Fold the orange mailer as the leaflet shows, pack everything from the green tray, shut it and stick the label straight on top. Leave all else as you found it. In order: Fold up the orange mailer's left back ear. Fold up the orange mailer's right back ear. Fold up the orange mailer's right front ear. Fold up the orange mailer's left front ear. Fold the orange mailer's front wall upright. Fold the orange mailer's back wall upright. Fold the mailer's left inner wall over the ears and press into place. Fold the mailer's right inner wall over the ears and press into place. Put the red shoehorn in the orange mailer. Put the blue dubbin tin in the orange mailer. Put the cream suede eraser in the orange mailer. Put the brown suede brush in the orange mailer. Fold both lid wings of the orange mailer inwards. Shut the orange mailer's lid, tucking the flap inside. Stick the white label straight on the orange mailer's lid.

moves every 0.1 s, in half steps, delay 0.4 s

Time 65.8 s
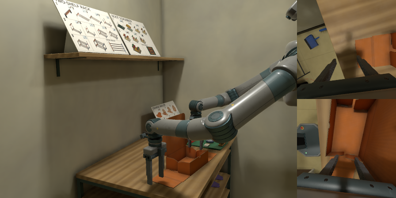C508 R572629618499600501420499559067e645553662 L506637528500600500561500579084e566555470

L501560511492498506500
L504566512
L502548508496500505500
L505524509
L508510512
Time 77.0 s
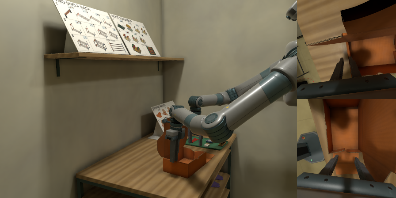C508 R572621617500600500438500579067e645553662 L532627563492600497561508579024e568561486

R535504541499550498500
R533504542499550498500
R535506541500550500500
R535510541500550500500
R539516545500550500500
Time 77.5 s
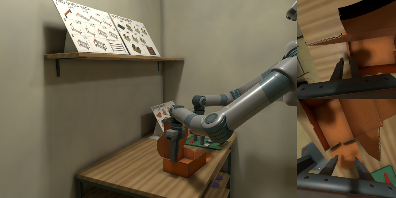C508 R579622625500600500467500594067e652556667 L532627563492600497561508579024e568561486

R539520550500550500500
R544528554500550500500
R545532556500550500500
R545536556500550500500
R545538556500550500500
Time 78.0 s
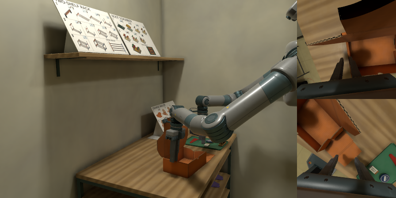C508 R588624635500600500507500600067e664559672 L532627563491600497561508579024e568561486

R545538556500550500500
R542536555502548499500
R537534550500544500500
R529526539500534500500
R518516522
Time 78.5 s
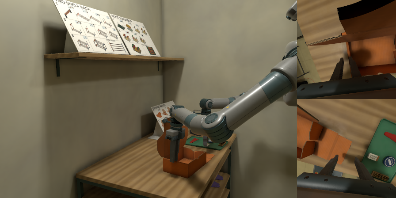C508 R597632647500600500542500591067e677562676 L532627563491600496561508579023e568561486

hold
hold
hold
hold
hold
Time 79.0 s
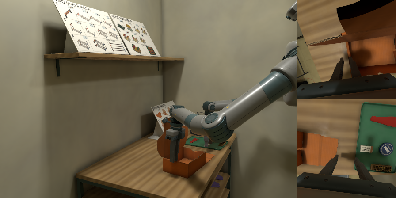C508 R602637654500600500560500580067e684564677 L532627563491600496561508579023e568561486

hold
R496500497
hold
hold
R499498498
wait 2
R495532498504500495489
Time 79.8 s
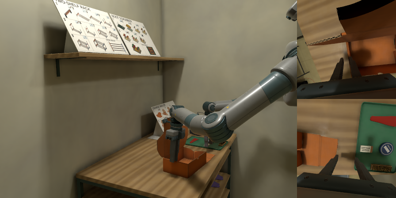C508 R602637654500600500561500580067e684564677 L532627563491600496561508579024e568561486

R489562497510500493500
R490566494
R493548495
R495524494
R493510490502500499500
R491504487
R488504486
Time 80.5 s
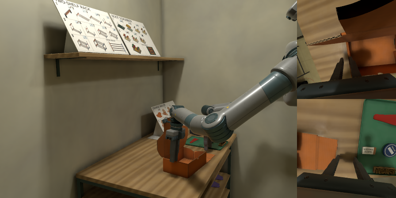C508 R601645654503600504561495579056e680568673 L532627563491600496561508579024e568561486

hold
R493504490e490496498
R495500491
R496494493498500501500
R496486493497500508500
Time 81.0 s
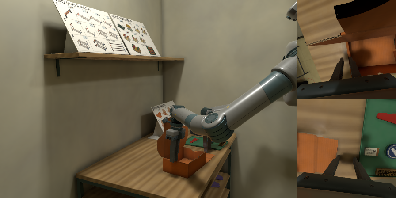C508 R600647653504600505561494579055e679568672 L532627563491600496561508579023e568561486

R495478491498498517500
R494474492494498523500
R493474490493500526500
R494474489490500525500
R494476488490500525500
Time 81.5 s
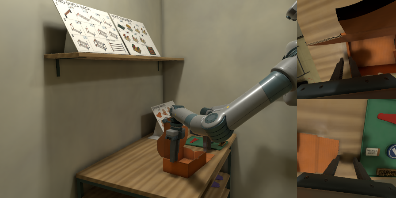C508 R600646652502600504561495579055e680567673 L532627563491600496561508579023e568560486

R492476488489502526500
R490476485487502527500
R490476485486502525500
R488478481486502525500
R476490467484504531500
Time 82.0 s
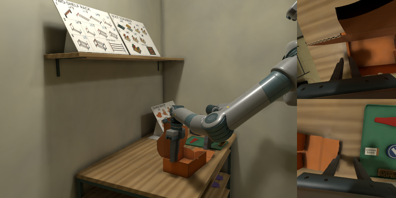C508 R599641651485599500560509579055e691567677 L532627563491600496561508579023e568560486

R464496451481504537500
R452474433477506539500
R443444419475506538500
R436426411471504535500
R432428407469502532500
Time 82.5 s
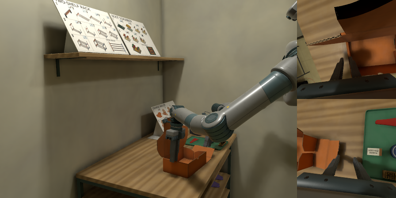C508 R597637649466594492559528576054e701568677 L532627563491600496561508579023e568560486

R424448397465500529500
R419470391465500527500e466540457
R422496396473500518500e452544446
R431514405488498508500
R444522423508498494500
